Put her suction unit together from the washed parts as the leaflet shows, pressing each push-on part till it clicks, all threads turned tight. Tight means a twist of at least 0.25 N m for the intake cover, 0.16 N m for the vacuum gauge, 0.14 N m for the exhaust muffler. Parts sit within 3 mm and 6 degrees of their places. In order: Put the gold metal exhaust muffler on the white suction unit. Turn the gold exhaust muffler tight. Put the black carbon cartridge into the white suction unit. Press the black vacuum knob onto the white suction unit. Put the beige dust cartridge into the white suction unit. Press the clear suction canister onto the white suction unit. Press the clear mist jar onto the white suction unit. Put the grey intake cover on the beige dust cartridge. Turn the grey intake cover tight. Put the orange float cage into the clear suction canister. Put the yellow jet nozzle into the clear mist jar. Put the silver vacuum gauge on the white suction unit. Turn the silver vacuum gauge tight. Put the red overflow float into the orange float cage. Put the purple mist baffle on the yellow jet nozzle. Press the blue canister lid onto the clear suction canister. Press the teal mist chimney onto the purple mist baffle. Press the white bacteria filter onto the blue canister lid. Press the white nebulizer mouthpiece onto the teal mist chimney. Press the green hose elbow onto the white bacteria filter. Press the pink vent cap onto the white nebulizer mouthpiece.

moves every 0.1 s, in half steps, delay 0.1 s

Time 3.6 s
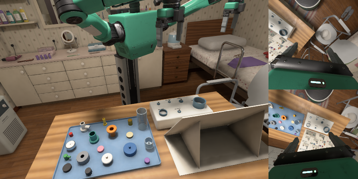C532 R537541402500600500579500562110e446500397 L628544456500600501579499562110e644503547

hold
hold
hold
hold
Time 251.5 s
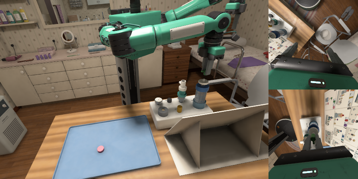C532 R581577400500600500521500402017e488534392 L629545456500600501579500562110e644503547

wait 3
R494502499
hold
R496502501
hold
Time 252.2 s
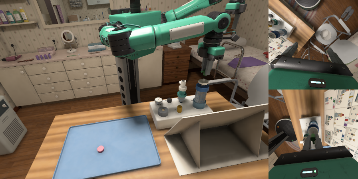C532 R580577399500600500521500402017e487534392 L629545456500600501579500562110e644503547

hold
R498506501
R497514503
R497520503500498500500
R497524500
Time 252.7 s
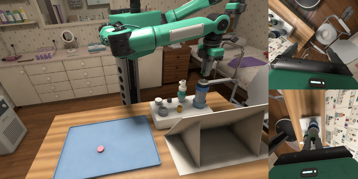C532 R580580399500600500522500402017e487535392 L629545456500600501579500562110e644503547

R497524500
R497524503
R497524503
R497526503
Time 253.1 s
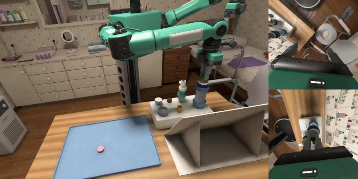C532 R580585399500600500522500402017e487538392 L629545456500600501579500562110e644503547

R498522501
R498524501
hold
R497524500
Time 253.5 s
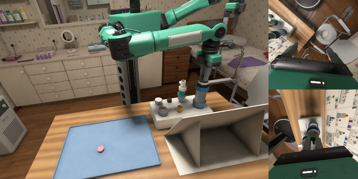C532 R580586399501600500522499402017e487539392 L628544457500600501579500562110e644503547

hold
hold
R497514503
R498508501
R498504501
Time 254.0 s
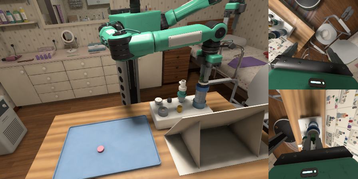C532 R580586399501600500522500402017e487539392 L629545456500600501579500562110e644503547

R497500503500500500512
hold
R497498503
hold
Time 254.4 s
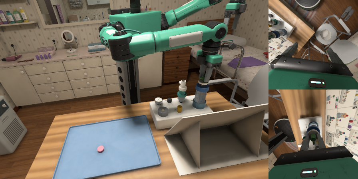C532 R580586399500600500522500402029e487538392 L629545456500600501579500562110e644503547

R498498501
R498494501
R497486500
R490468498
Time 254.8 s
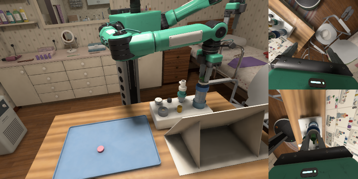C532 R580584399500600500522500402029e487538392 L629545456500600501579500562110e644503547

R478456495e489470499
R448464483500498500500
R415484468500498500503
R392506459
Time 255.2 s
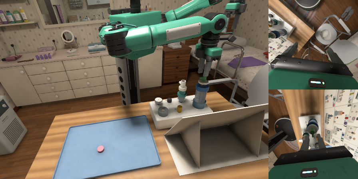C532 R573577397500600500523500403029e477534389 L629545456500600501579500562110e644503547

R380524456500500500507
R378536457
R381542457501498502505
R382546456
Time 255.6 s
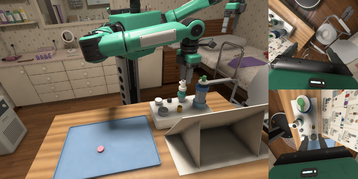C532 R548582387501600500523499403041e451538387 L629545456500600501579500562110e644503547

R382548456501498502504
R381552457e393516520
R385554459
R385554459498498501500
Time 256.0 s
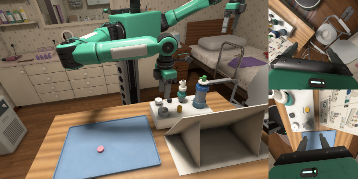C532 R523593377500600500524500403045e427543391 L629544456500600501579500562110e645503547

R388556460
R388556460
R388558460
R389560461500498500500
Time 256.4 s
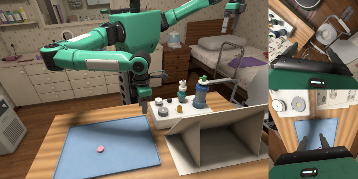C532 R499605367500600500525500403045e408546399 L629545456500600501579500562110e645503547

R390560460
R390562460
R392564461
R396566463498498501500
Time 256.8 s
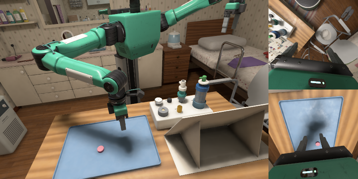C532 R475618358500600500526500403045e395548408 L628545456500600501579500562110e645503547

R403564465
R419556473
R440548479
R468534490
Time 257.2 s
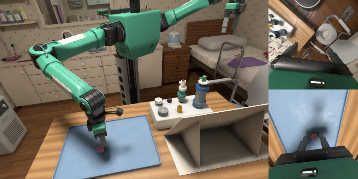C532 R456631351500600500527500404045e391549412 L628545456500600501579499562110e645503547

R489522499
R500510503
R500504503
hold
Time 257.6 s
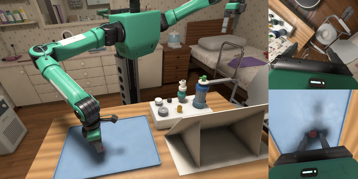C532 R453635349500600500527500404045e391549412 L629545456500600501579499562110e645503547

hold
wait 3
R503498503
R504498505
hold
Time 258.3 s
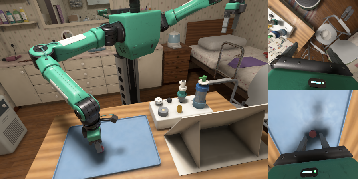C532 R454635350500600500527500404045e391549412 L628545456500600501579499562110e644503547

hold
hold
R500506503
R500514503
R501526504
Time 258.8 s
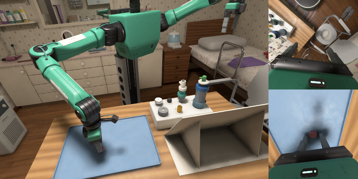C532 R454636350500600500527500404045e391550412 L628545456500600501579499562110e644503547

R501532504
R500528503
R500518503
R500508503
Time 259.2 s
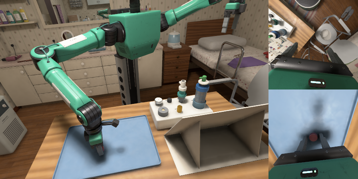C532 R454642350500600500527500404045e392551411 L628545456500600501579499562110e644503547

hold
hold
R501500502500500500473
hold
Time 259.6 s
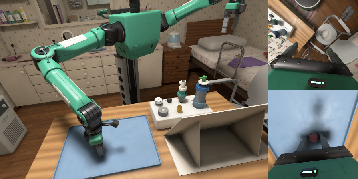C532 R454642350500600500527500404037e392551411 L628545456500600501579499562110e645503547

hold
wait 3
R500494503
R503484503
R513464510
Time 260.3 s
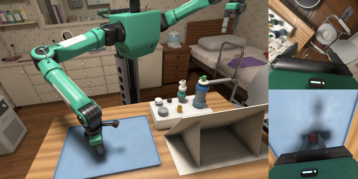C532 R454642350500600500527500404030e392551411 L628545456500600501579499562110e645503547

R531446519
R555434533
R578430545e514488486
R595432554e527490476
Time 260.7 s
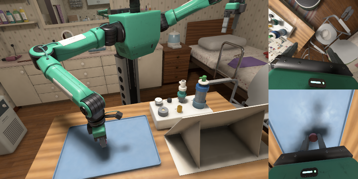C532 R462630355500600500527499404030e392548411 L628545456500600501579499562110e645503547

R602434556e537496470
R603440558e542496466
R605442559
R605442559
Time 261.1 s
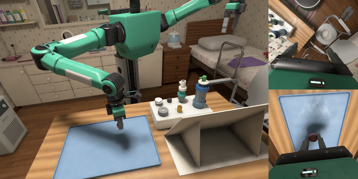C532 R484616367500600500527500404030e401547404 L628545456500600501579499562110e644504547

R606444561
R606448561
R607448560e586486456
R607450560e597482458
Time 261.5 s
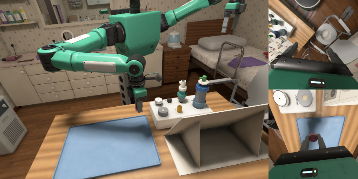C532 R506604380500600500527500404030e416546395 L628545456500600501579499562110e644503547

R609452561e601484462
R607454563e610482468
R609452561e610480473
R609456561e617478480
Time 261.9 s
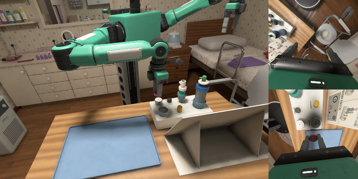C532 R529593392499600500527500404030e439542388 L629545456500600501579499562110e644503547

R607460563e616478488
R601464558500500497500e613476496
R590474551
R571482540
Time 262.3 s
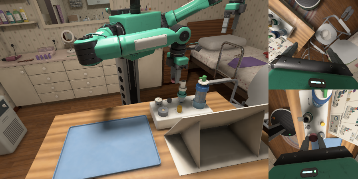C532 R551585405500600500527500404030e462537387 L629545456500600501579500562110e644504547

R547500529
R523510515
R505514506
R498510501
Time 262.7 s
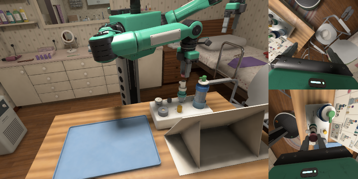C532 R560585410500600500527500404030e469538388 L629545456500600501579500562110e644504547

hold
hold
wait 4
R496502501
R496504501
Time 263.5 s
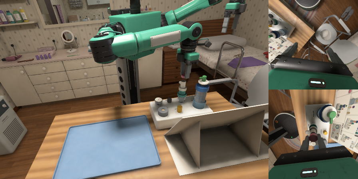C532 R560585410500600500527500404030e469538388 L629545456500600501579500562110e644504547

hold
hold
R498500501
R498502501
R498508501
